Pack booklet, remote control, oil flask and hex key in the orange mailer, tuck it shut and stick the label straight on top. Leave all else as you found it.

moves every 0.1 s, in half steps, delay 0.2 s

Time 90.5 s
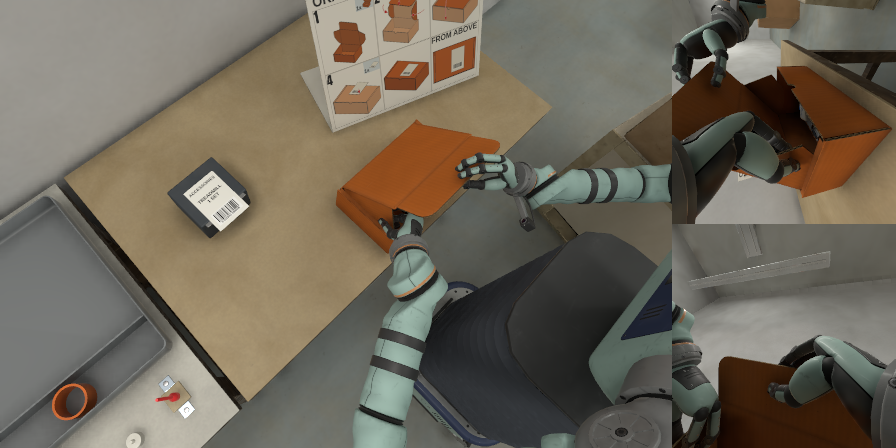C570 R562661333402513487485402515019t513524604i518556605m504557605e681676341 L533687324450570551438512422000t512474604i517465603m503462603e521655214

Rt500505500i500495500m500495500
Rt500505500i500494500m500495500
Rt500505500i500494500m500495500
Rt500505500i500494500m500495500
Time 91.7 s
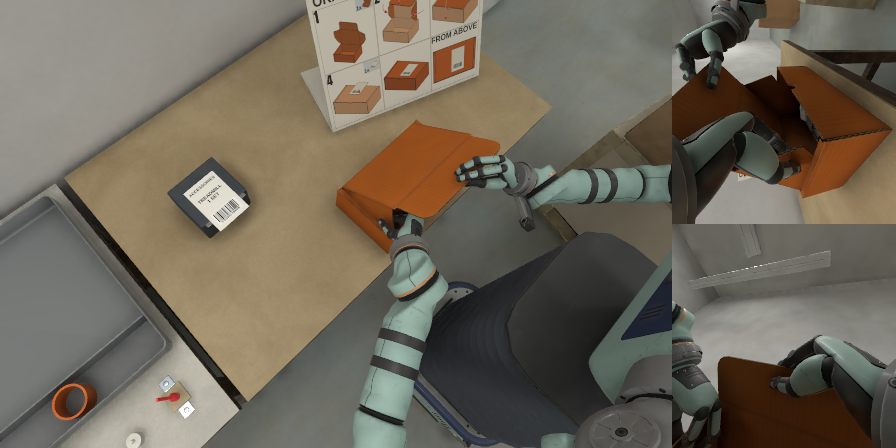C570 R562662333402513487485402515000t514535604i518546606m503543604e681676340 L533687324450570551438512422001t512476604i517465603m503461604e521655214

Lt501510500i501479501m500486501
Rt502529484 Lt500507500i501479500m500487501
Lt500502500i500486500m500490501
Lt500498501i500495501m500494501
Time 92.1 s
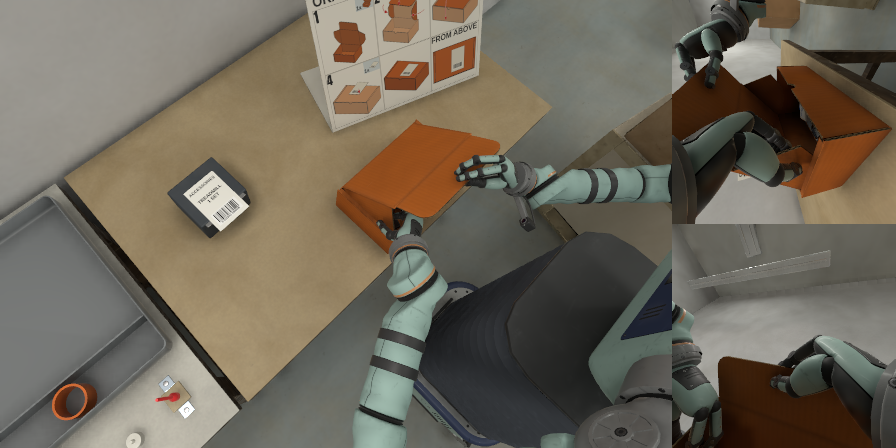C570 R562662333402513487485402515000t514535604i518546606m502543603e681676340 L533687324450570551438512422013t513480604i518456604m503453604e521655214

Lt500496501
L503496496t500498500i500498500m500497500
L511490487t500499500i500498500
L522482474502498499500
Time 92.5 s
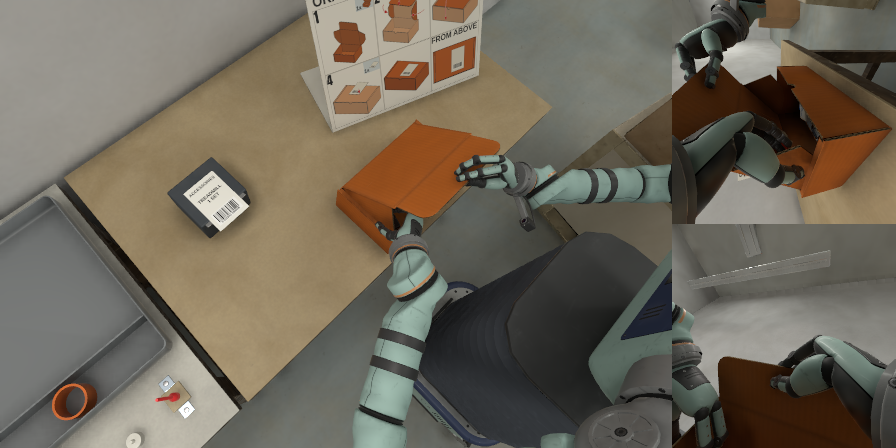C570 R562662333402513487485402515000t514535604i518546606m502543603e681676340 L533687324450570551438512422027t513481605i518442605m503442605e521655214

L533476460
L536472449500498500500t500503500i500497500m500497500
L510474442494496501500t500508500i500492500m500491500
L478478439488492499500t500513500i500487500m500486500
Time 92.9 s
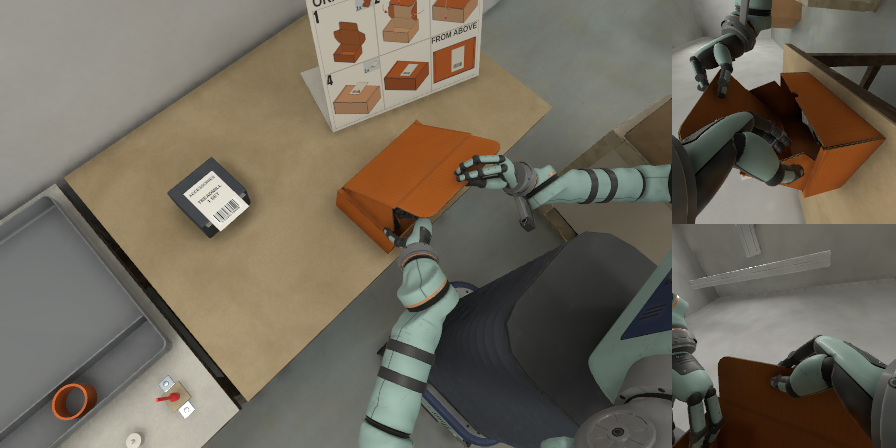C570 R562662333402513487485402515000t514535604i518546606m502543603e681676340 L537684318450570551439513422028t513481605i518440605m503441605e523655209

L453480443482488496500t500517500i500484500m500483500
L439478455478484496500t500518500i500482500m500483500
L444472489473482496500t500517499i500486500m500484500
L454468520470480496500
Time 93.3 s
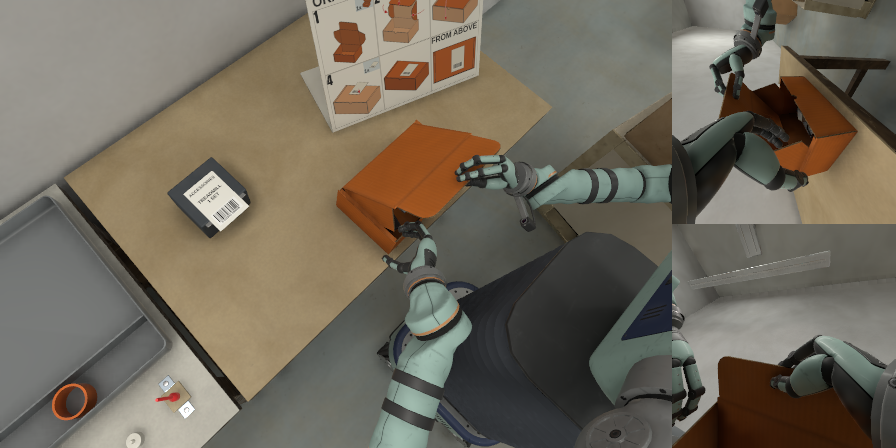C570 R562661333402513487485402515000t514535604i518546606m502543603e681676341 L532679304448576539445505417059t512496605i518425606m503424605e518642199

Rt501529484i498476487m502493497 L463464536469480494500i500496499
L466462541469480494500
L467466545470480496500
L471470552470480496500
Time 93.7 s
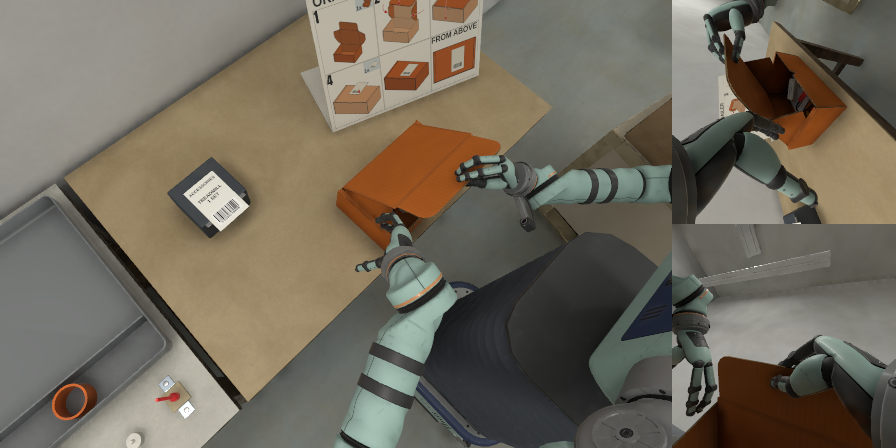C570 R562661333402513487485402515000t514535604i518546606m503543604e681676341 L523674306447583517456490411081t512509604i518413605m503412605e511637210

L482482567470480496500
L494496581473482496500
L508510591476484497500
L519522599478486498500
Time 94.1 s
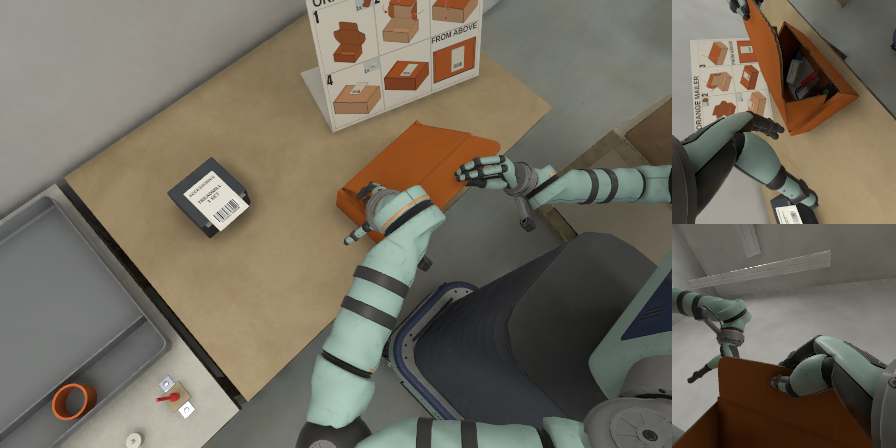C570 R562661333402513487485402515000t514535604i517546606m505543604e681676340 L516669317450586489469471410081t512510603i518412604m503411605e506631234

L523528601480486497500
L524528599482486496500
L521528589485488497500
L520530575488492499500
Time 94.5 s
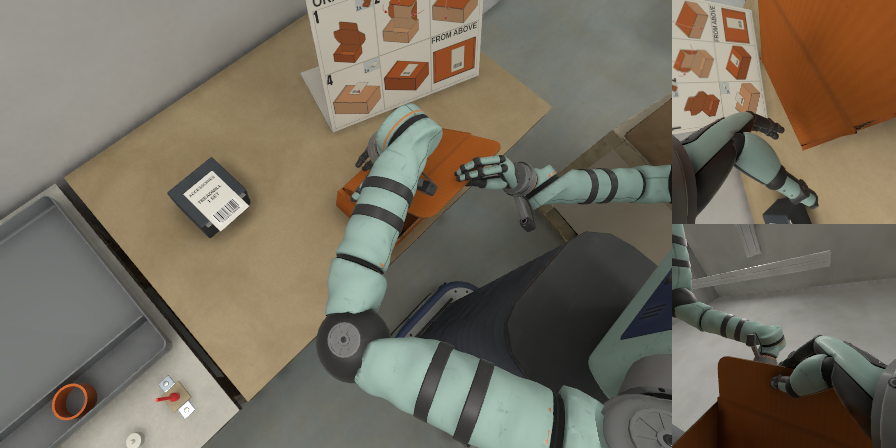C570 R562661333402513487485402515000t514535604i517546606m505543604e681676340 L519673338455583467479454414081t512510603i518412604m503411605e513629263

L519532547496496500500
L516534521500498500500
L514534504
L514532497
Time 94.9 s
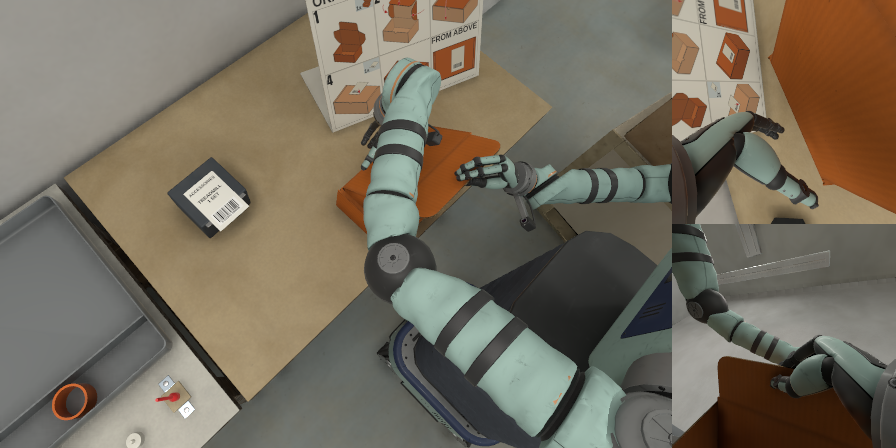C570 R562662333402513487485402515000t514535604i517546606m505543604e681676340 L523680354459579455484445418081t512510603i518412604m503411605e527628283

L514524492
R501498497503500501500 L512514489
R499498498509500509500 L506506490
R497498499516500516500
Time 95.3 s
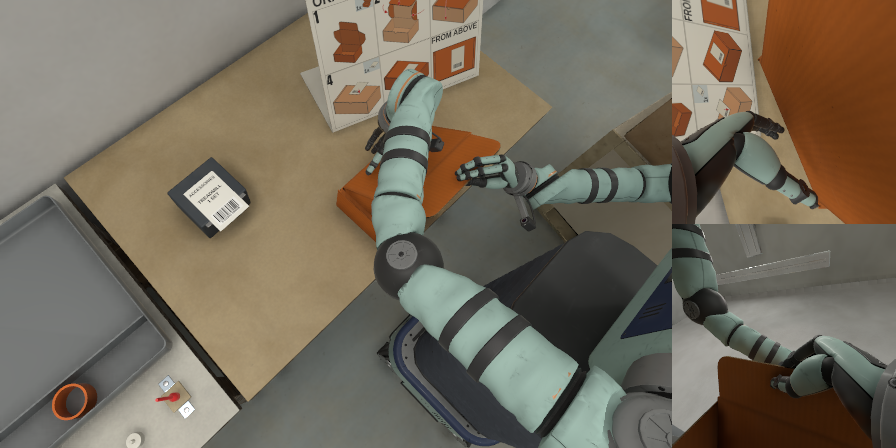C570 R563662333402513487485402515000t513535604i517546606m505543604e681676341 L527688355459580455485446417081t512510603i518412604m503411605e529632283

R496496502522500520500
R495498503525500525500
R495498503526500527500t500529484m499495497
R495500503528500526500
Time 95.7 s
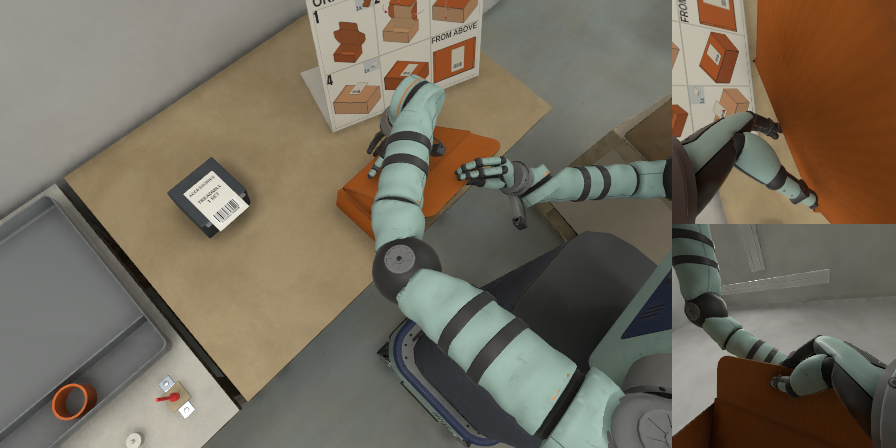C570 R562661333401502488497400502000t514535604i517546606m505542604e676675344 L527688354459580456485446417081t512510603i518411604m503411605e529633283

R495506503526500527500
R496512502525500525500
R495516503520500521500
R492520507513500516500
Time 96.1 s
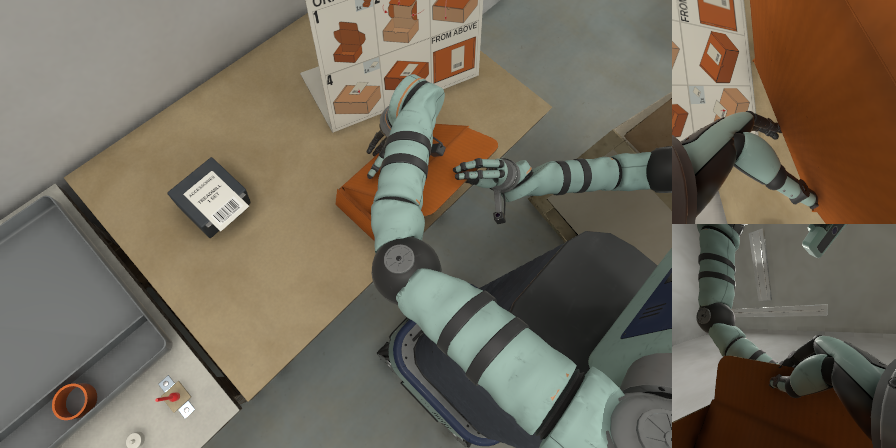C570 R561662334402488487514402486000t515535604i517547606m503542604e671675347 L527688354459580456485446417081t512510603i517411604m503411605e529633283

R490524507505500504500t498528484m501494497
R490526507496500493500 L502498499499500498500t502501500i502502501
R491528505488500486500t499526485m502491495 Li503502501
R495528503481502481500 L503498496
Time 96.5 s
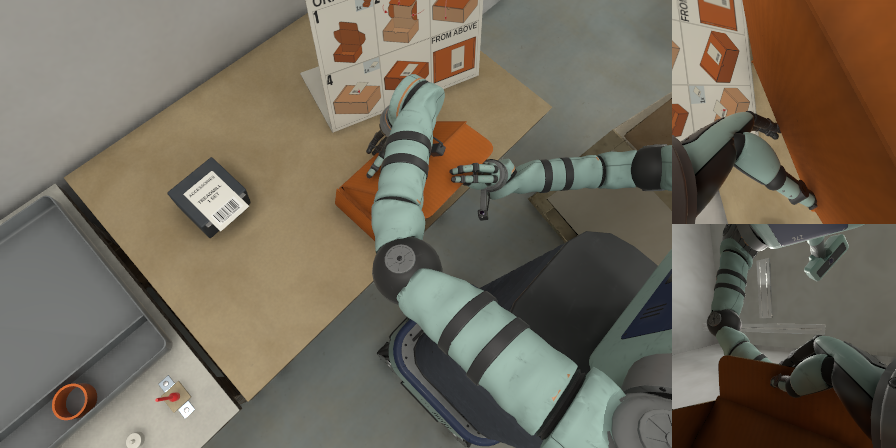C570 R560667335403480485523405477000t513537604i517547606m503544605e665675347 L527688354459580455485446417081t510510603i516410604m503411605e530633283

R496524502480502479500 Lt504500500i503503501
R499520498482500480500t501522490i499484492m499491496 Lt504500500i503503501
R501518497486500483500t501509497i500496498m498496498 Li504503501
R501516497487500484500t502501500i500502501m499499500 Lt503501500
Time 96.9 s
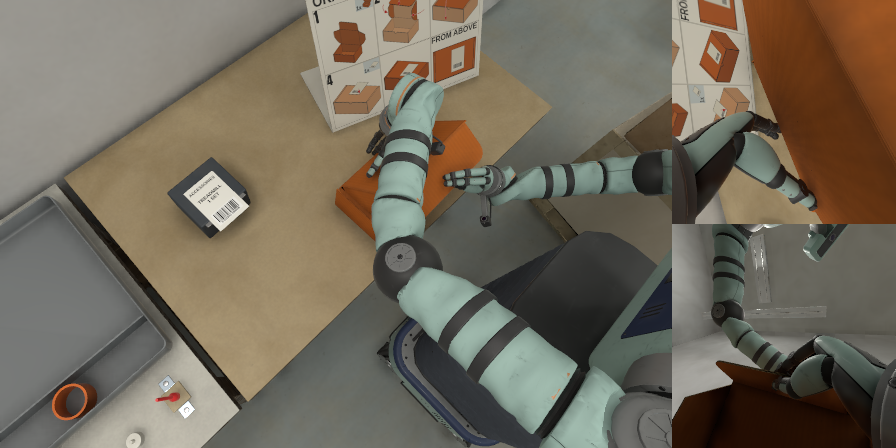C570 R559673336401491487511401490000t510534604i517542605m506547605e668676345 L527688354460580455485446417081t512510603i517411604m503411605e529633283

R501514497487502484500t503500500i500503501m499498499e512500498 Lt503501500
R500512496487502484500t503499500i500503500m499498499
R500512496488500486500t503499499i500503499m499497498 Li504504501
R500512496488500486500t503495500i500506500m499499498
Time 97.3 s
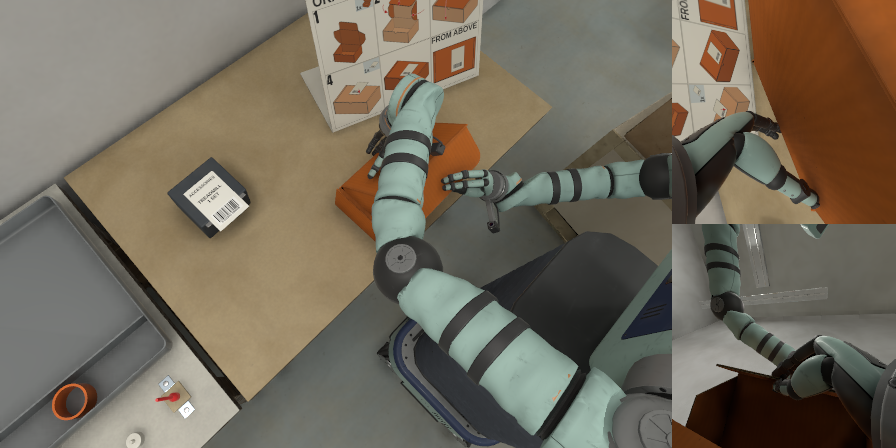C570 R560676335401499487501400500005t509533604i517546606m506553607e671676344 L527688354460580455485446417081t514511603i517411604m503411605e529633283

R500512496487502484500t503489500i500511500m499504498 Lt499499500i502500500
R500512496487502484500t504481500i500515500m499510497 Lt498495502i501501501m500502501
R499512498485500485500t502485500m497509497 Lt498490503i500506503m500503501
R500512500484500484500t500493500m498506498 Lt499501500i501501501m500499500
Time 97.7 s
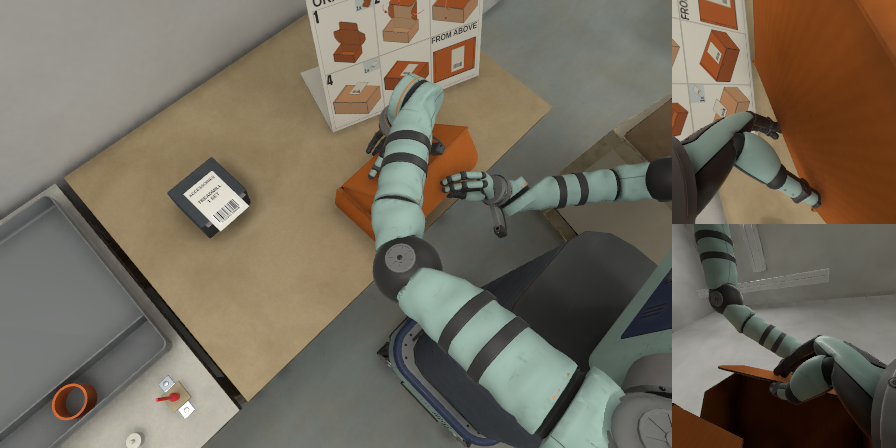C570 R561679334401507487492401508016t511527604i517552606m506559607e674676342 L527688354460580455485446417081t515510603i518412604m503411605e529633283

R500512500486500483500m497501499
R498512501484500484500m497498499
R498514501482500483500t500501500m497495500
R500514500481500481500m497493500 Li503502501
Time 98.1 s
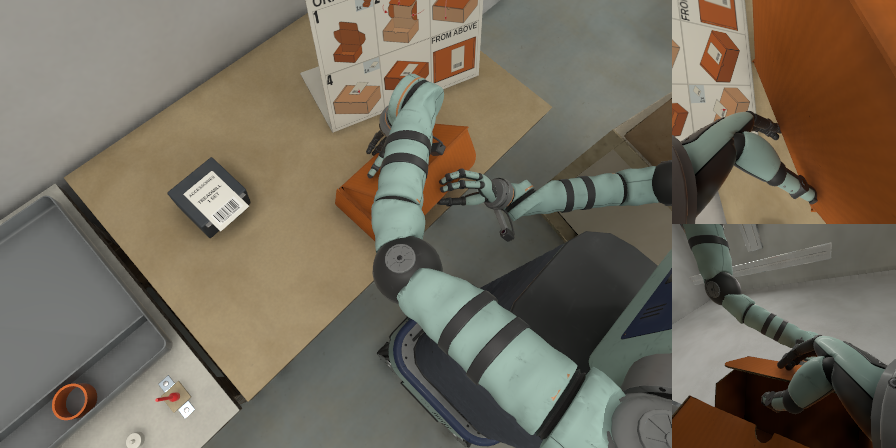C570 R561682334402516486481403518041t513514604i518564605m505572604e676677341 L527688354460580455485446417081t513508604i516410604m503412606e529633283

R501514497482500480500m498492500
R499514498483502482500m499492500 Li503503501
R499508498489502488500
R499502498495500496500m500496501 Li503503501
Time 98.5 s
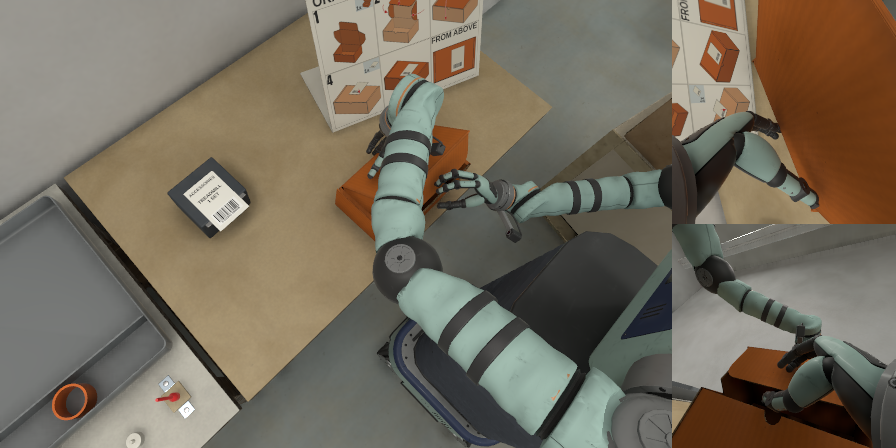C570 R561686334405527483469410530038t513515604i518564605m502568604e679677339 L527688354460580455485446417081t513510603i517410604m503411605e529633283

Rm500498501
Rm500500501 Li503502501
Rm500501501 L503498496
R501504497m500502501 L503500494507498501500
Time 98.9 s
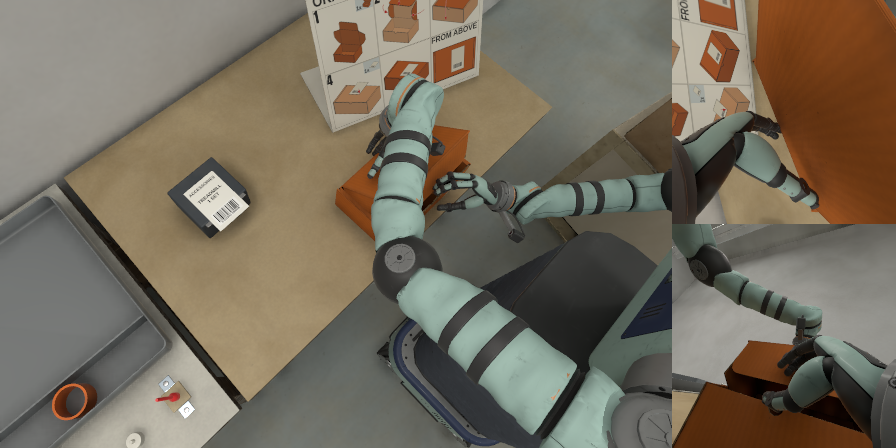C570 R560687334407531482465413535035t513515604i518564605m503561604e680677337 L527688354460580455485446417081t513510603i517411604m503411605e529633283

R500508496m500503501 L507502492515494503500i503503501
R500510496 L508504489518492504500
R501512497m500502501 L505506488520492503500
R503510496m500502501 L506508490522492502500
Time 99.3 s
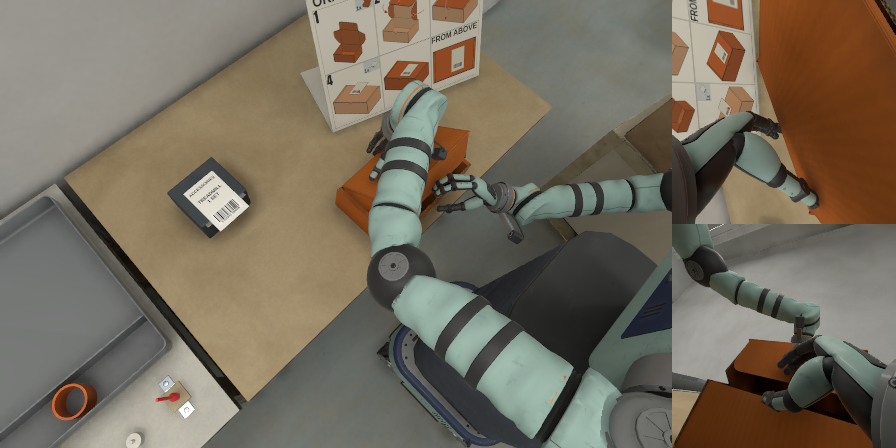C570 R561688334407531482465413535036t513515604i518564605m503563605e680678337 L527689354460582460489452413081t513510603i518412604m503411605e527634281

R503510496 L507508487522492502500
R501510497m500504501 L507510487524492503500i502501500
R500508496 L505512488526494502500t508497502
R502510495m499506501 L504514486523494501500t510497502i501501500
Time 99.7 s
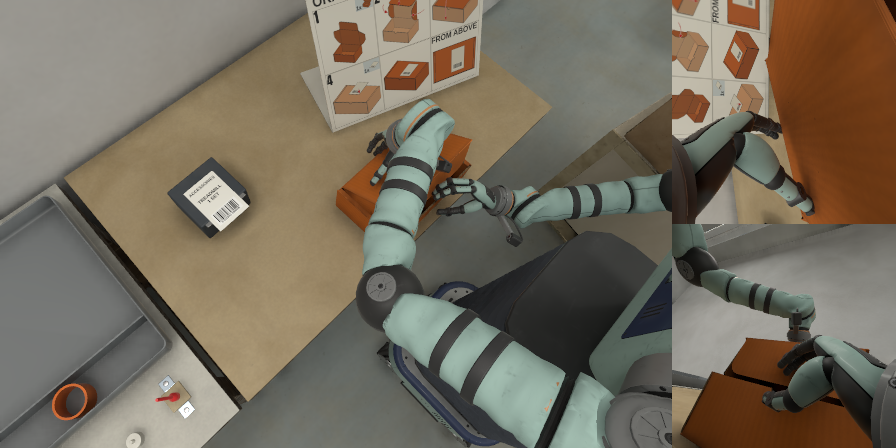C570 R561692333407531482465413535035t513515604i518564605m504562605e679678337 L529690353460587472497468405081t506512602i519413605m503411605e523638273

R503508494t500497500i500502500m499509501 L502512487522496502500t511496502i501502500
R511498487t500496500i500504500m499512500 L501510490514498501500t513496503
R518486479m499514500 Lt515495503i501504501
R516466480498500496500m499512500 Lt515495502i500507502
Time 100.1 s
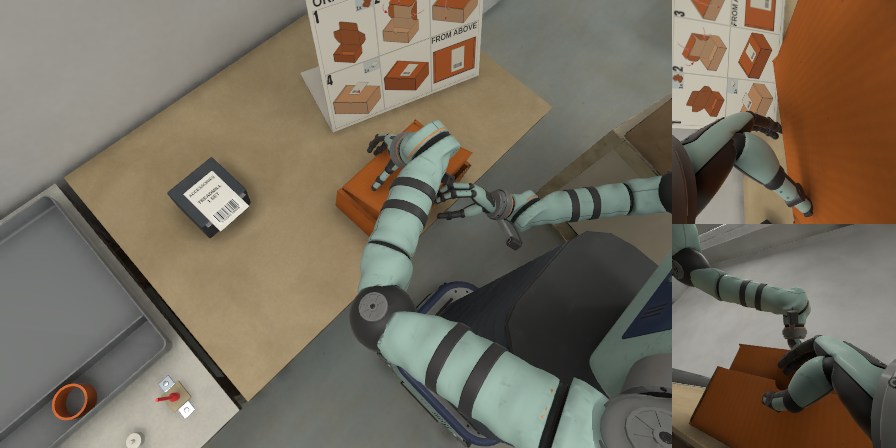C570 R563694331407531482465413535039t513513604i518566605m504564605e680678336 L529691352459589481501480402081t506512602i519413604m503411605e522641268

R511450487495500496500m500504500 Lt512495502i500509503
R498448501493500495500m500495500
R482454517491500491500m500493500 Lt507495501i500506501
R473478526490500490500
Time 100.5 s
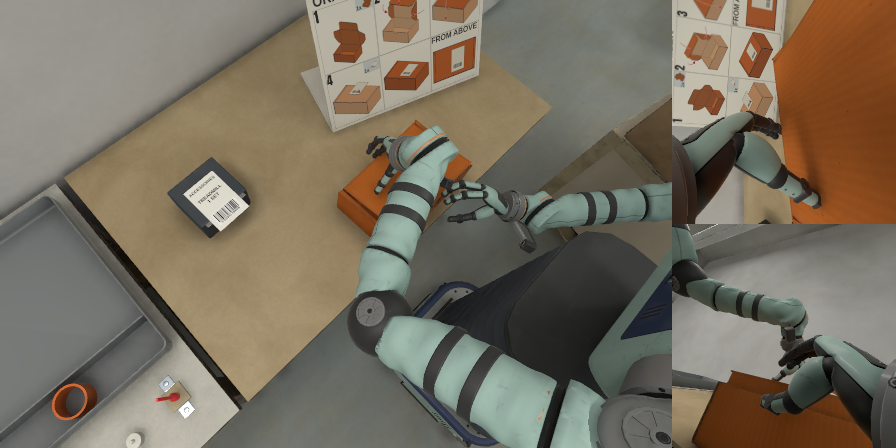C570 R565685329408533481462416538047t513511604i518568605m503574605e685678332 L529692351459589482501481402081t517511603i518418606m503411605e522642267

R473504526490500490500 Lt504495502i500503500
R486524512491500491500 Li500504501
R503534496494500494500 Lt502494502i499505501
R511540492 Lt502493502i499504501
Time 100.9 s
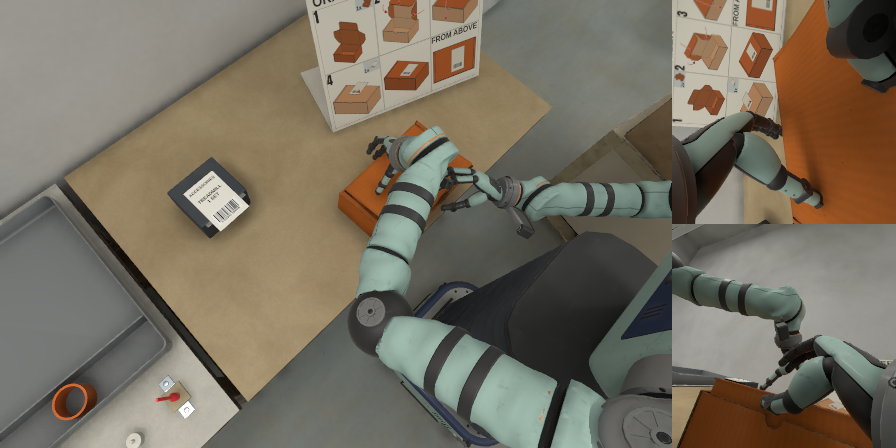C570 R560684334410538478456422544044t513511604i518568605m503569605e682678333 L529692351459589482501481402081t517512603i518420606m503411605e522642267

R510542490 Lt501493502i500503500
R505534493 Lt501493502i500502500
R503524496m501499500 Lt500494502
R501520497 Lt499497501i501503501
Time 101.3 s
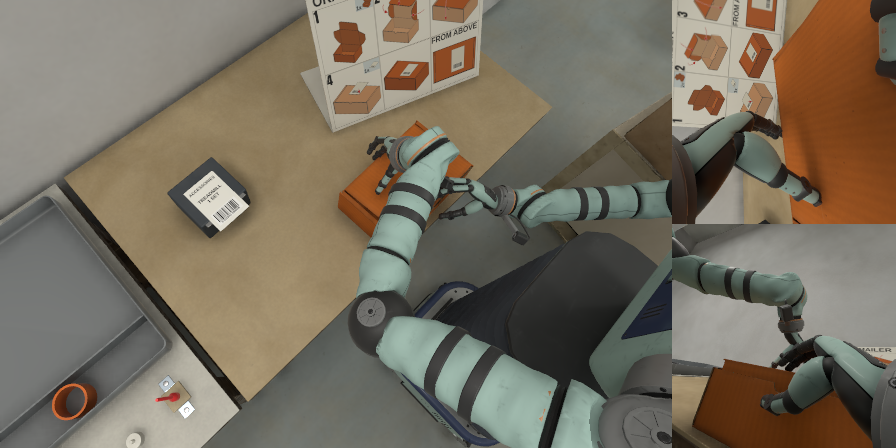C570 R562694332411539477455423545045t513511604i518568605m503569605e682678334 L529692351459590482501481402080t517509604i517421606m503411605e522642267

R501516497m500497500 Lt497502499
R501508497 Lt497504499
Lt497505498i501502500
Rm499494499 Li501501500
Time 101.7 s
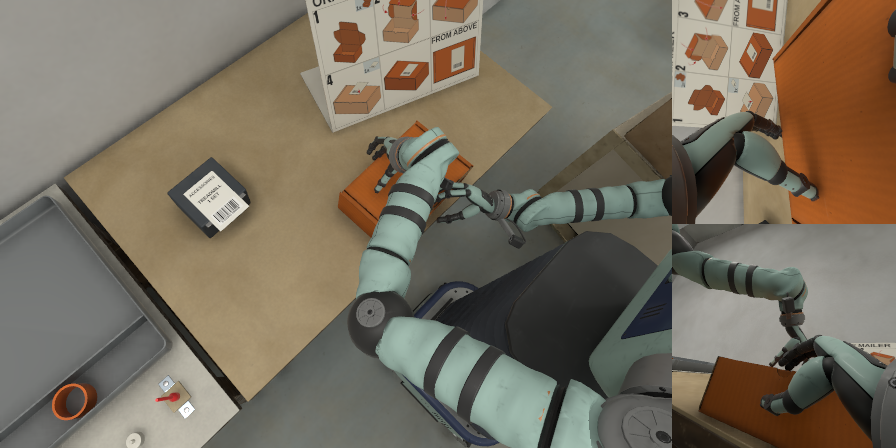C570 R562698332411539477455423545046t513511604i518568605m504572606e681678335 L529692351459590483501482402078t515507604i517421607m503411605e522642267

Rm499492499
Li501502501
Rm499491499
Rm498490499 Li501501500
hold
Rm498489499 Li501500500
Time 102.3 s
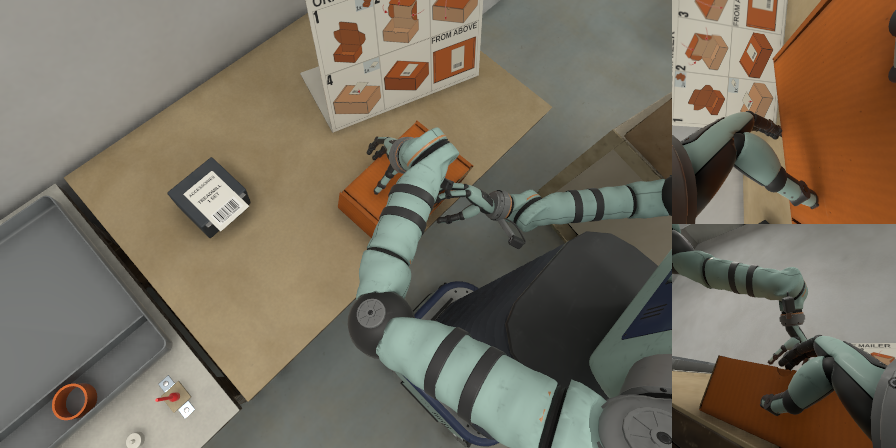C570 R562698332411539478455423545046t513511604i518568605m504572605e681678335 L529692351459590483501482402081t513510603i517420606m503411605e522642267

Rm499488499 Li501501500
hold
Rm499487498 Li502501500
Rm499487498
Rm499486498
hold
Rm499485497
hold
Li501502501
Rm499484497
Rm499484496
Li500502500
Rm499483496
hold
Rm499483496
Li501502501
Rm499482496
Li501502500
Rm499482495 Li501501500
Rm499481495 Li501500500
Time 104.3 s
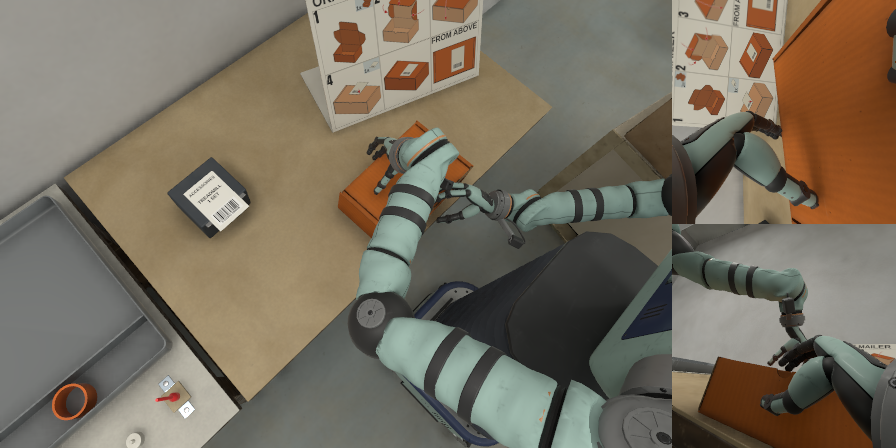C570 R562697332411539478455422544045t513511604i518568605m503569605e680678335 L529692351459590483501482402081t513510603i517420606m503411605e522642267

hold
R502504499
R505494497m500481495 L496486497
R512480496500500500500 L491468491
R520460491504500503500 L483442486502500499500i501498500
R526442488505500504500 L474424482t500495502i500497500m500501500
R522444490505500504500m501509503 L466436475512498498500t500488501i500504499m500507500
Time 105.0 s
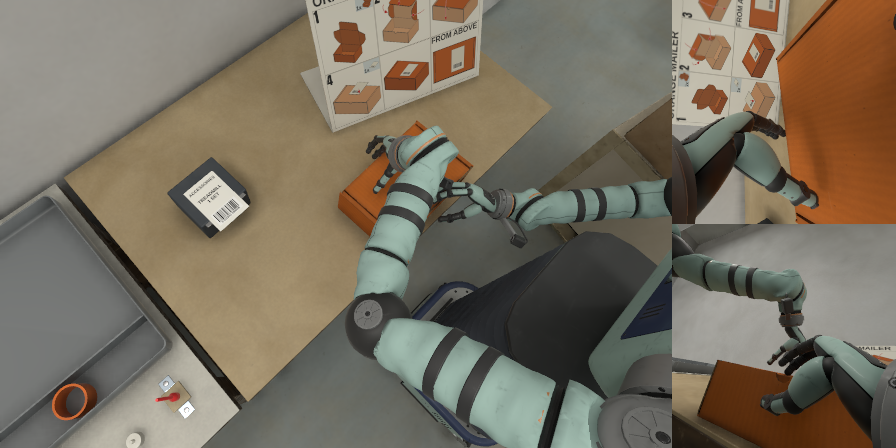C570 R563694332410539478456422543038t513511604i518568605m502555602e684678333 L527688350459590483501482402081t513510603i518420606m503411605e519640265

R516458491503500505500m501515504 L461462471525498496500t500484501i499508499m500512500
R508474493m501514504 L460484472531498494500i500508499m500512500
L461496474535496493500t500490500i500508499m500512500
Rm500503500 L463500474536496492500t500488500i500511500m500512500
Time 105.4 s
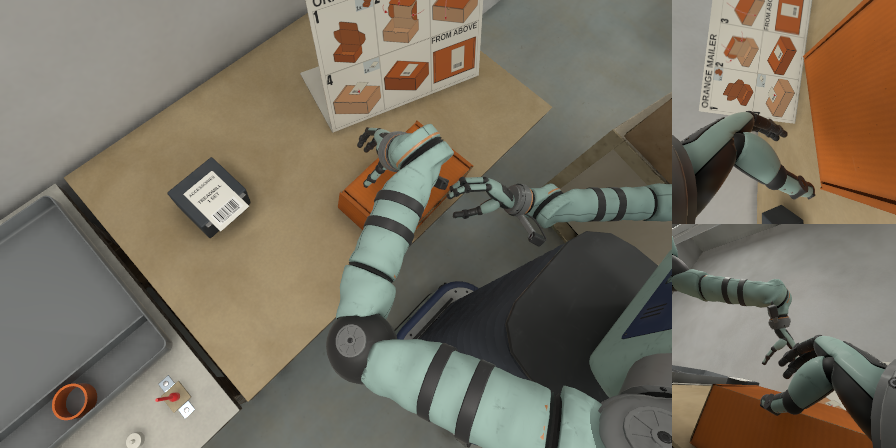C570 R567685330409537479458419541040t513511604i518568605m503560604e688677331 L521677346461592492501492400067t513499605i518423606m503417605e514637257

L468502474536496492500t500487500i500512500m500512500
Rm500501500 L469502476535496493500i500511500m500512500
L469502476536496494500t500496499i500504499m500502499
L469502476537496493500t500501500i500502500m500501500
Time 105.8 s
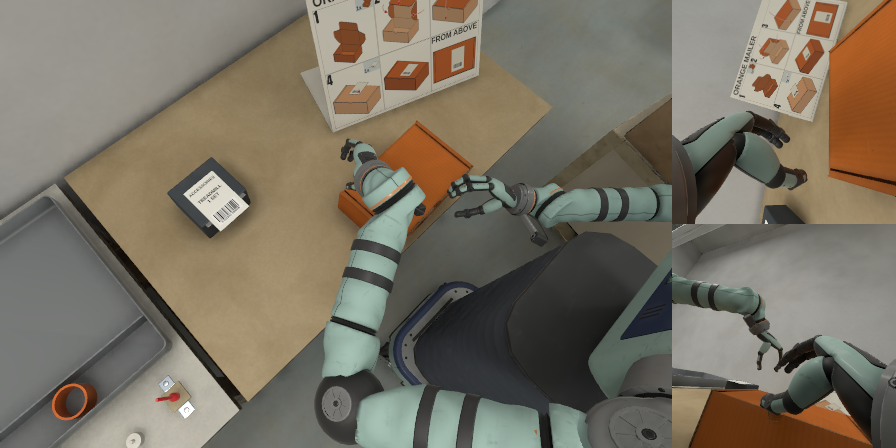C570 R567684330409536479458419541044t513511604i518568605m504567605e689677331 L512677341468593519505522403036t513484605i518437606m503434606e512643236

L469504476537498493500t500500499i500501500m500501500
L467504477537496493500t501488497i499509498m500507499
L468504479536496492500t500498500i500501500m500503500
L470504478536496492500t500495499i500504499m500502499
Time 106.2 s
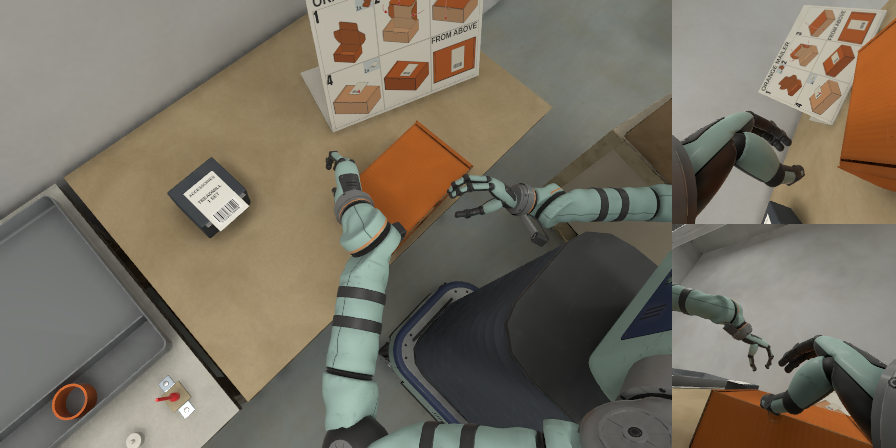C570 R567684330409536479458419541044t513511604i518568605m504568605e689677331 L506677338471587540509544411031t513482604i518440605m503437605e514648226

L470504478537496493500t499504501i500496501m500500501
L467506477536494494500
L463508474536492494500i500497501
L460508472537490496500t500502501
